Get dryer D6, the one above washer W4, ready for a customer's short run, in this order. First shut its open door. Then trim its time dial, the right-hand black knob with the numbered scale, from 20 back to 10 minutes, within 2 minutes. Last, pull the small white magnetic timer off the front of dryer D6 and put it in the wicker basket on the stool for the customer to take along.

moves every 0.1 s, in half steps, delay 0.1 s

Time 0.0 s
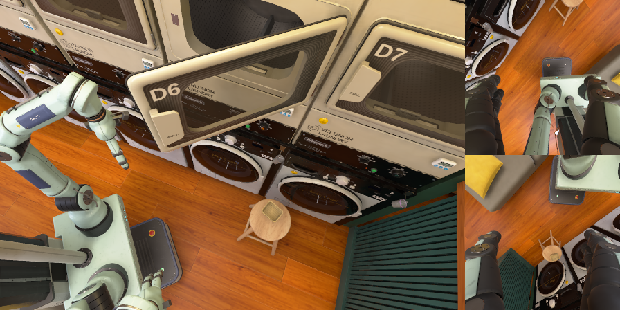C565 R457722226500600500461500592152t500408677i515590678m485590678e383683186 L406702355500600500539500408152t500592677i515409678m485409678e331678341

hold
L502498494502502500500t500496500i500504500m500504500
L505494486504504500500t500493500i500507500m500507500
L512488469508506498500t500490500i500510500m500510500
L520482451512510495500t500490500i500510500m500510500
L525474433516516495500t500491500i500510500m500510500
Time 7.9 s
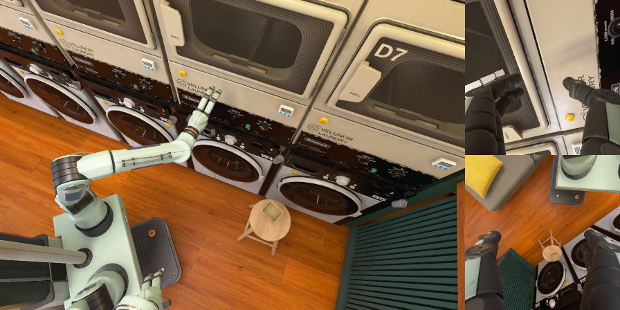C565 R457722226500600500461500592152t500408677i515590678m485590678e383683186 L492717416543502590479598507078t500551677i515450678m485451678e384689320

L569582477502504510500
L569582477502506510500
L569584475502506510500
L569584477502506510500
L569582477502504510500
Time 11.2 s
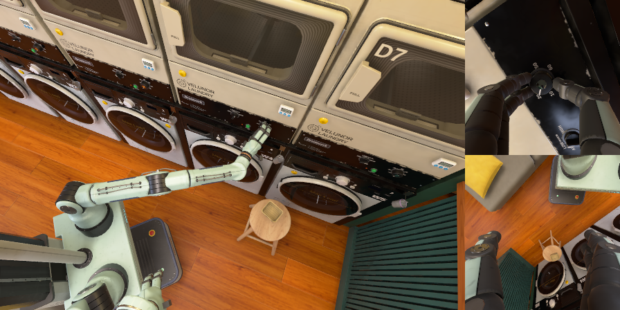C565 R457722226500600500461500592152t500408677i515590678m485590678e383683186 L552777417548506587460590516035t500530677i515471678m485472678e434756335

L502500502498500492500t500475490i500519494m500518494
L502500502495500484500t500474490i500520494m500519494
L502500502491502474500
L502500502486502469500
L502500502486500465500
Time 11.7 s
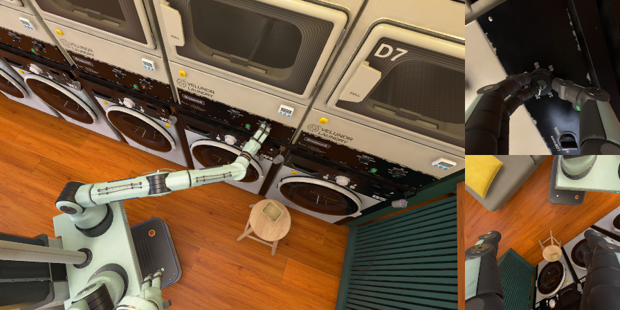C565 R457722226500600500461500592152t500408677i515590678m485590678e383683186 L552777418549504587470595512032t500528676i515472677m485473677e434757335

L502500502486500463500
L502500502486500461500
L502500502484500461500
L502500502484500463500
L502498502486500463500
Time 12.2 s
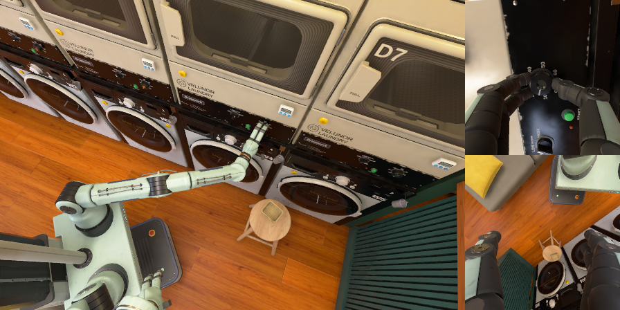C565 R457722226500600500461500592152t500408677i515590678m485590678e383683186 L552777418550500587503600499032t500528676i515472677m485473677e434758334

L502498502486500461500
L502498502486500463500
L502498502488500469500
L500498502491500474500
L500498502493500484500
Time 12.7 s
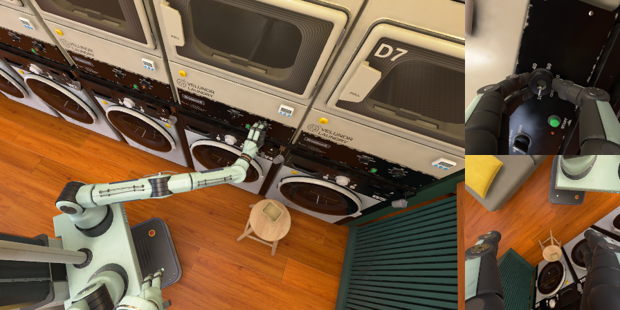C565 R457722226500600500461500592152t500408677i515590678m485590678e383683186 L553777417549495587534593487032t500528676i515472677m485473677e435762334

hold
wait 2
L500498500t500487496i500510497m500510497
L498498498t500501500i500501500m500501500
L498498496i500499500m500499500
L498498492
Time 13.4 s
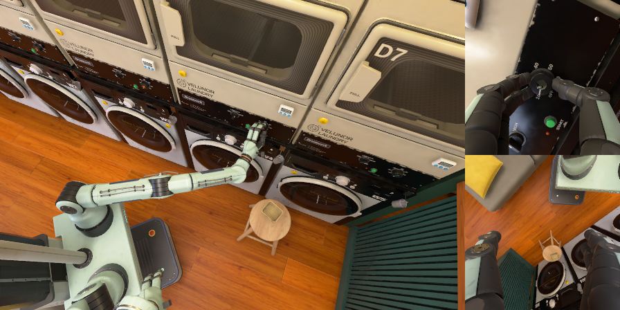C565 R457722226500600500461500592152t500408677i515590678m485590678e383683186 L553777417548494587540590484034t500529676i515472677m485473677e435762334

L493498484t500499500i500499500m500499500
L491496476502502500500t500500499i500499500m500499500
L490484466504504502500t500504500i500495500m500495500
L492468462506508506500t500509500i500491500m500491500
L500446464511514511500t500512501i500489501m500488501
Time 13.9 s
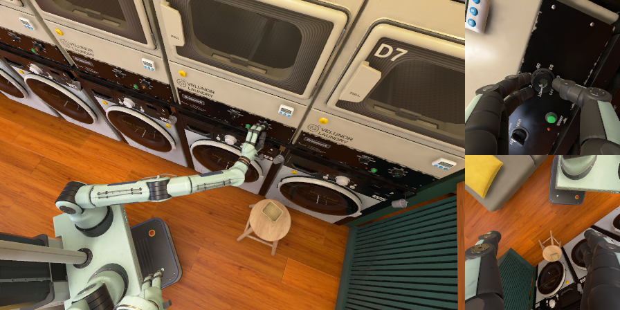C565 R457722226500600500461500592152t500408677i515590678m485590678e383683186 L551776412550493586539591485039t500531676i515469678m485470677e434756328

L508426470515518515500t500513501i500488501m500487501
L519410477517520517500t500512500i500488500m500488500
L525404485519522519500t500510500i500491500m500490500
L527400487521524519500
L525402487519526519500i500497500
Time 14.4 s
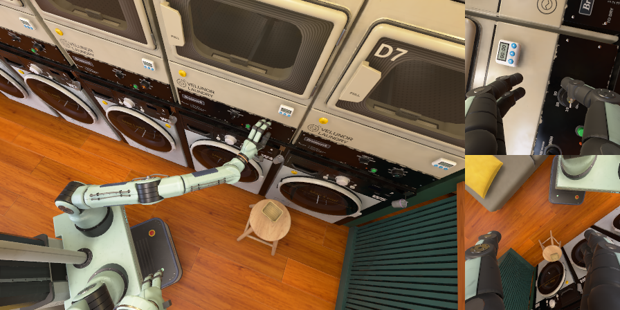C565 R457722226500600500461500592152t500408677i515590678m485590678e383683186 L555755404565489576524597493074t500549676i515452678m485453678e429740323

L523410487517524517500
L521422489515520515500
L518446493513514511500
L510466498508510508500
L504482500
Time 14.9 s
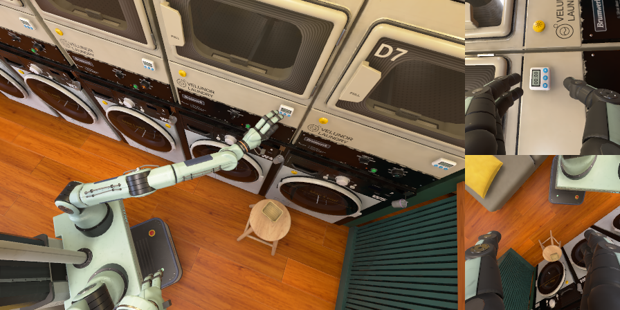C565 R457722226500600500461500592152t500408677i515590678m485590678e383683186 L561734401579490561509599505080t500552676i515450678m485450678e424729327

hold
hold
hold
hold
L510500507t500498500i500502500m500502500
L521498519t500495500i500505500m500505500
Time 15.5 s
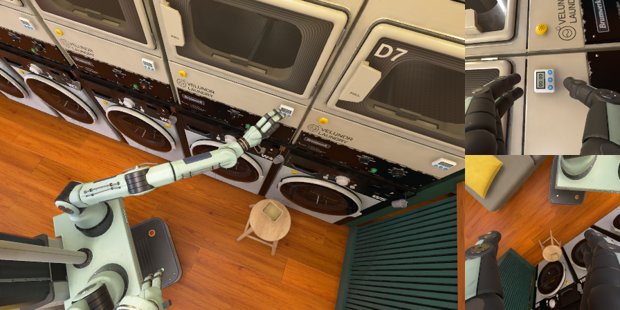C565 R457722226500600500461500592152t500408677i515590678m485590678e383683186 L561732401580490559508599506080t500552676i515450678m485450678e423728328

L530498531t500493500
L532496538t500499500i500501500m500501500
L528498535t500498500i500502500m500502500
L521498527t500501500i500501500m500501500
L515496517
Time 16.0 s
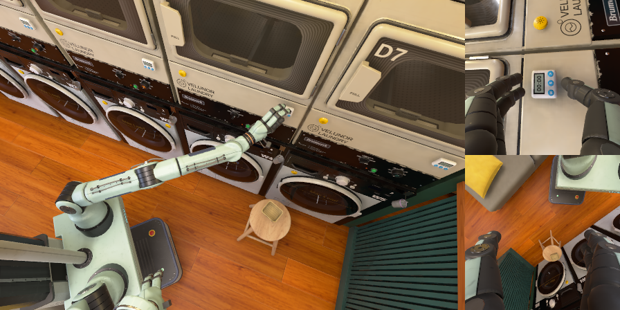C565 R457722226500600500461500592152t500408677i515590678m485590678e383683186 L568731408580490559508600506071t500547677i515453678m485454678e428740339

L509498514
hold
hold
Lt500499500
hold
Lt500492500i500505500m500509500
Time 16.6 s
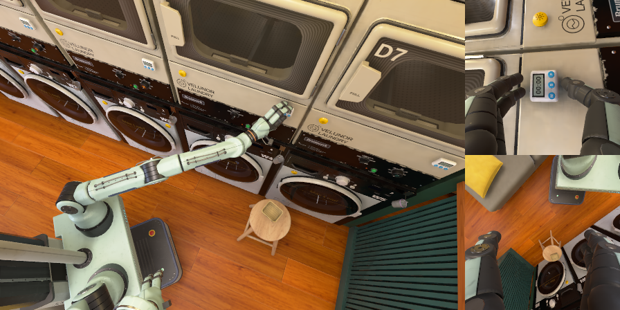C565 R457722226500600500461500592152t500408677i515590678m485590678e383683186 L570731411580490559508600506071t500548676i515454678m485455678e430747345

Lt500481500m500514500
Lt500484500m500512500
Lt500487500m500508500
Lt500492499m499505500
Lm499506500
Lm498506500
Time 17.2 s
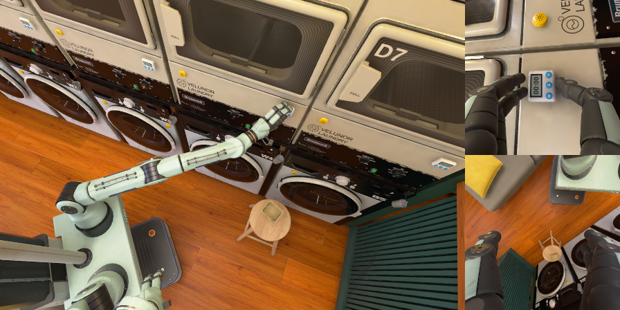C565 R457722226500600500461500592152t500408677i515590678m485590678e383683186 L571731411580490559508599507054t500536678i515459678m485460679e430748345

Lm498505500
Lt500492498m498504500
Lm498504500
L498498506m497503500
Lm497503501
Lm497503501
Lt500493499m497502501
L496498500m497501501
L494498496m497501501
L487498485t500493498m496502500
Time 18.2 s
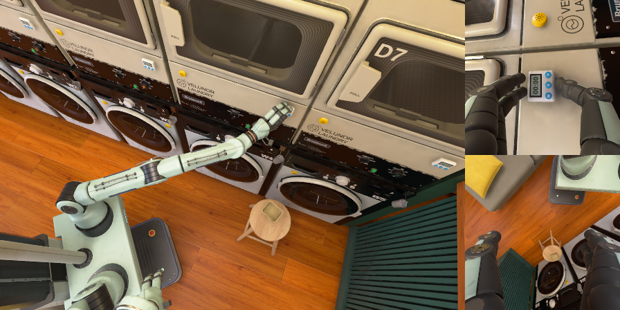C565 R457722226500600500461500592152t500408677i515590678m485590678e383683186 L571731411580489559508599507054t500535678i515459678m485458680e430747345

L481498471t500493498m496504499
L476502455494502500500m495506500e479430443
L475516445490502501500m495507499
L479528441484502501500m495507499
L487538439478504501500m495507499
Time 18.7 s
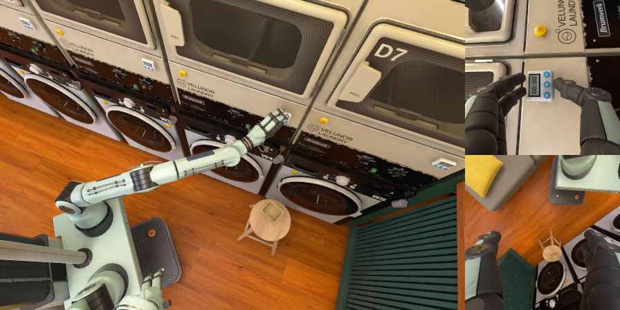C565 R457722226500600500461500592152t500408677i515590678m485590678e383683186 L565734400581492558508600502052t500533677i515459678m485456680e426733332

L499546442472506501500m494507499
L507554448466508504500
L514560453464510504500
L516558453464510502500
L516560455464508502500
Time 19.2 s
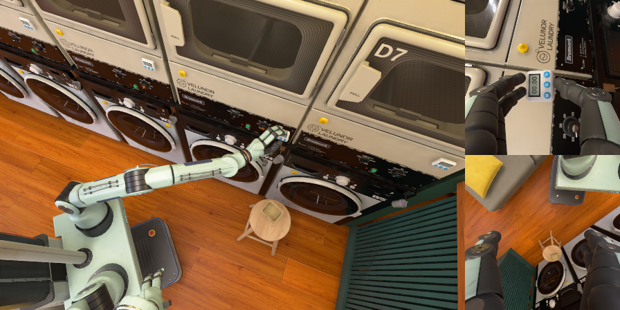C565 R457722226500600500461500592152t500408677i515590678m485590678e383683186 L567748385585509552506596473052t500533677i515459678m485456680e423726327

L516558453464510502500
L516560453464510502500
L514560457462510502500
L516560457464510502500
L518560457464510502500
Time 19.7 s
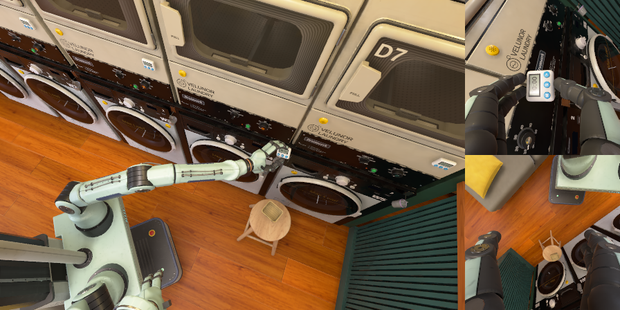C565 R457722226500600500461500592152t500408677i515590678m485590678e383683186 L571764373589526539501582442052t500533677i515459678m485456680e423728331

L516562457464510504500
L516560457464510502500
L516558457464510502500
L516560455464510502500
L518560457464510502500
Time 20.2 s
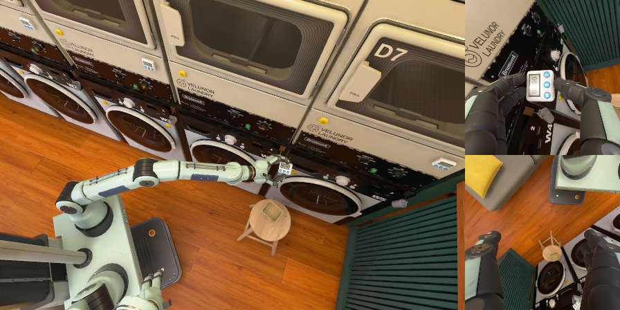C565 R457722226500600500461500592152t500408677i515590678m485590678e383683186 L576781360590538520494558419052t500533677i515459678m485456680e426735339

L516564457464512502500
L516560461464510500500
L516558461464510500500
L514552463468510502500
L511544471474508501500
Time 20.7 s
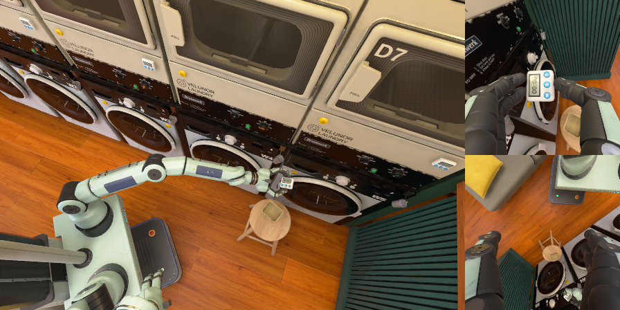C565 R457722226500600500461500592152t500408677i515590678m485590678e383683186 L580798348590543499486528405052t500533677i515459678m485456680e429751351

L507532478482506499500
L505520484488504499500
L504510492
hold
hold
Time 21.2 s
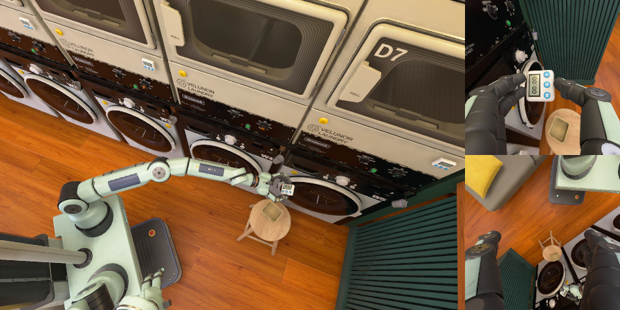C565 R457722226500600500461500592152t500408677i515590678m485590678e383683186 L582804344590542491482516403052t500533677i515459678m485456680e431763354

hold
hold
R500504500 L500504500
R500510500e500512500 L500510500e500510498
R500518500e500522500 L500518500e500518498
R500526500e500528500 L500524500e500526500
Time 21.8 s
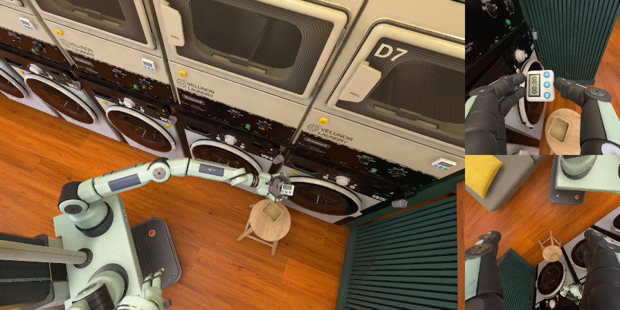C565 R457724226500600500461500592152t500408677i515590678m485590678e383684186 L582806344590542491482516403052t500533677i515459678m485456680e431764354

R500532500e500532500 L500530500e500532500
R498538500e500538500 L498540500e500538500
R500544500e500542500 L500546500e500542500
R500550500e498542498 L500550500e500546500
R500548500e498542498 L500546500498500500500e500544500
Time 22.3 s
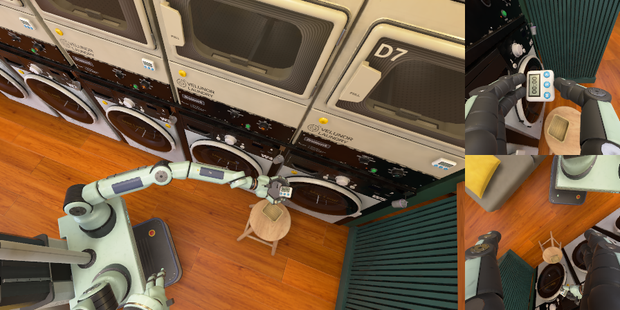C565 R457734226500600500461500592152t500408677i515590678m485590678e383693186 L582816344590542491482516403052t500533677i515459678m485456680e431773354

R500544500e498542500 L500544500e500542500
R498540500e500542500 L500540500e500540500
R498540500e500542500 L500540500e500540500
R500540500e500542500 L500540500e500540500
R500542500e500542500 L500540500e500542500
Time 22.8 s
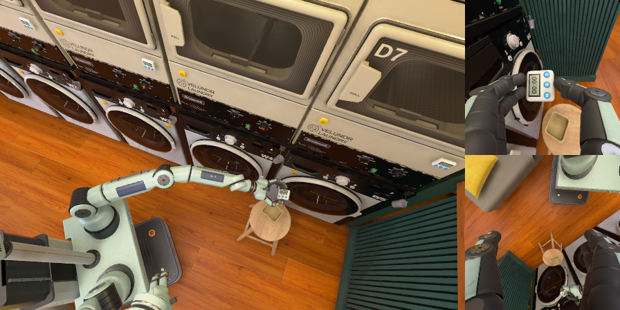C565 R457746226500600500461500592152t500408677i515590678m485590678e382705186 L582828344590542490482516403052t500533677i515459678m485456680e431784354

R500542500e500542500 L500542500e500542502
R500540500e500542500 L498540500e500540502
R500542500e500542500 L498542500e500542500
R500542500e500542500 L500540502e500542500
R500540500e500542500 L500540500e500542500
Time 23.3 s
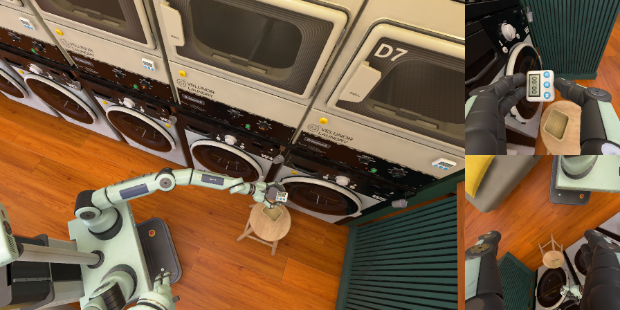C565 R457758226500600500461500592152t500408677i515590678m485590678e382716186 L582839344590542490482516403052t500533677i515459678m485456680e431796354

R498540500e500542500 L500540500e500542500
R498540500e500542500 L500542500e500542500
R500540502e500542500 L500540500e500540500
R500542502e500542500 L500542500e500542500
R500542500e500542500 L500540500e500542500
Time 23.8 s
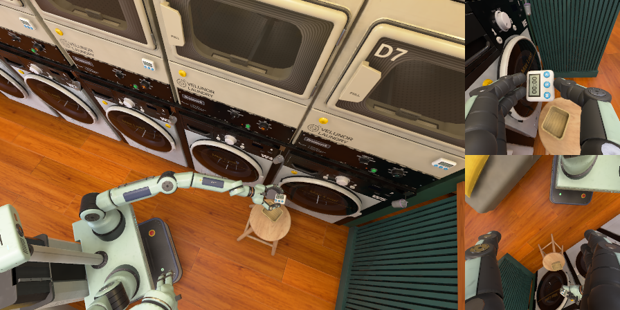C565 R457769226500600500461500592152t500408677i515590678m485590678e382727186 L582851344590542490482516403052t500533677i515459678m485456680e431807354

R500540500e500542500 L500540500e500540500
R500542500e500542500 L500540500e500540500
R500540500e500542500 L500540500e500542500
R500542500e500542500 L500542500e500542500
R500542500e500542500 L500542500e500542500
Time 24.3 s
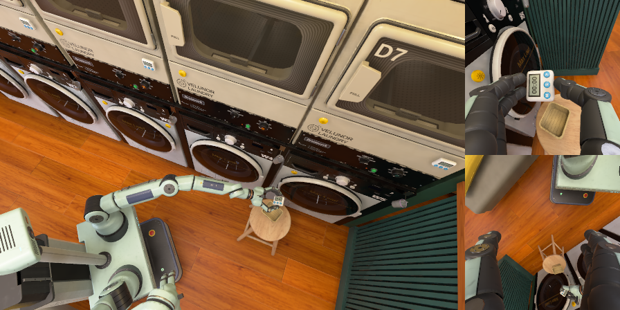C565 R457780226500600500461500592152t500408677i515590678m485590678e383739186 L582862344590542490482516403052t500533677i515459678m485456680e431818354

R500542500e498542500 L500542500e500542500
R498542500e498542500 L500542500e500542500
R498540500e500542500 L500540500e500542500
R500542500e500542500 L500542500e500542500
R500540500e502542500 L500540500e500540500
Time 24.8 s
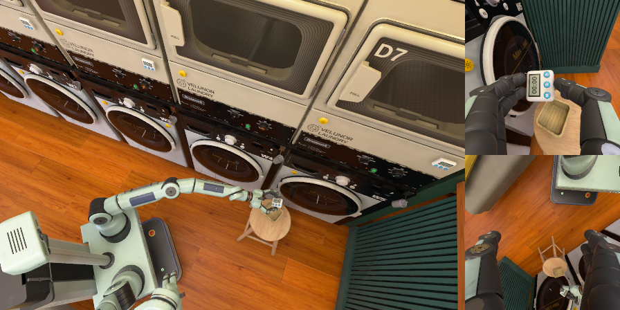C565 R457792226500600500461500592152t500408677i515590678m485590678e382750186 L582873344590542490482516403052t500533677i515459678m485456680e431830354

R500542500e500542500 L500542500e500540500
R500542500e500542500 L500540500e500540502
R500540500e500542500 L500540500e500540502
R500540500e500542500 L498540500e500540502
R500538500e500542500 L500538500e500540500
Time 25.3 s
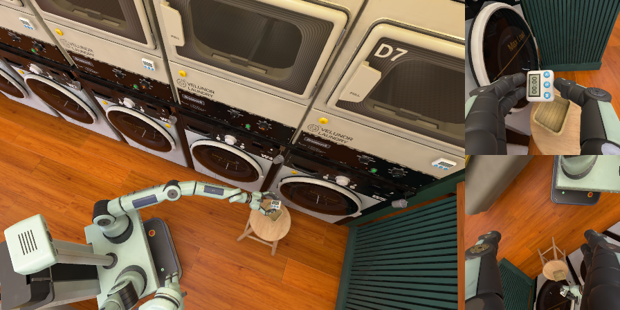C565 R457803226500600500461500592152t500408677i515590678m485590678e383761186 L582885344590542490482516403052t500533677i515459678m485456680e431841354

R500532500e502540502 L500532502e500538500
R500524500e502536502 L500524500e500532500
R500518500e502524502 L500516500e500522500
R500512500e500512500 L500510500e500512500
hold
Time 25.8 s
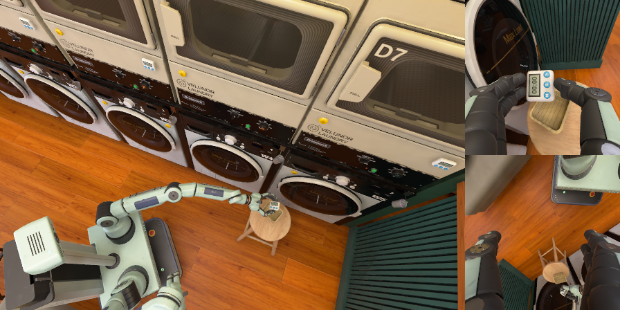C565 R457810226500600500461500592152t500408677i515590678m485590678e383771186 L582892344590542490482516403052t500533677i515459678m485456680e431850354

hold
hold
L500512498500502500500
L500522498498504498500
L500542498494506498500
L500556498492508496500
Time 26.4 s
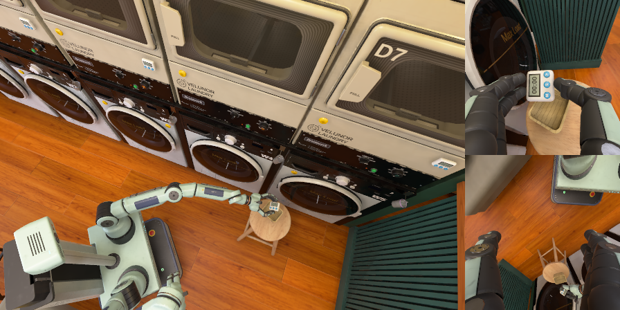C565 R457810226500600500461500592152t500408677i515590678m485590678e383771186 L582894343590542489481515403052t500533677i515459678m485456680e431852355

L502570498492510496500
L502570498492508496500
L500568498494506496500
L500556500
L500544500
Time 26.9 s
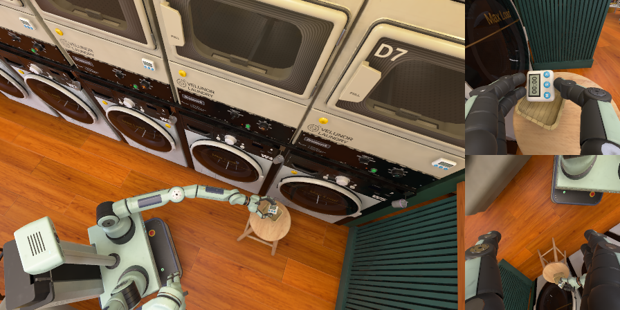C565 R457810226500600500461500592152t500408677i515590678m485590678e383771186 L582911342590539480474509404052t500533677i515459678m485456680e432871356

L500530498
L500518500
L500512500
hold
hold
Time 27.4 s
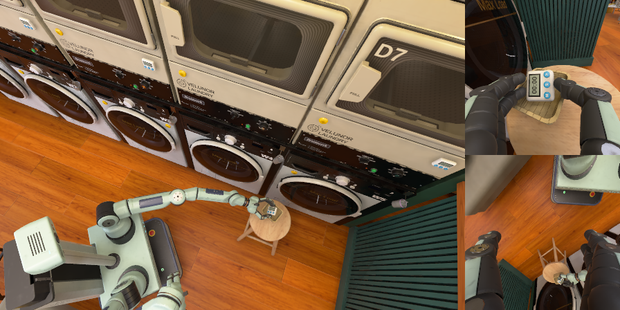C565 R457810226500600500461500592152t500408677i515590678m485590678e383771186 L582919342590538479474509404052t500533677i515459678m485456680e432878353

hold
L498500500t500498500m500504500
L496500500t500499500m500501500
L496498502t500501500i500499500m500499500
L496496502
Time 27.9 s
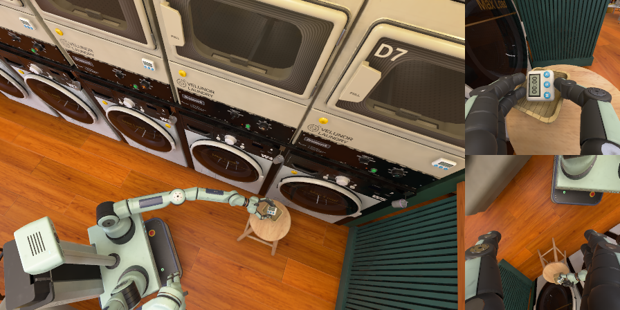C565 R457810226500600500461500592152t500408677i515590678m485590678e383771186 L582919342590538479474509404053t500533677i515459678m485456680e432877354

L496492500t500501500i500498500m500499500
L496486500t500501500i500498500m500499500
L492474500t500508500i500495500m500496499
L484464503t500512500i500493500m500495499
L472452505i500495500m500497499
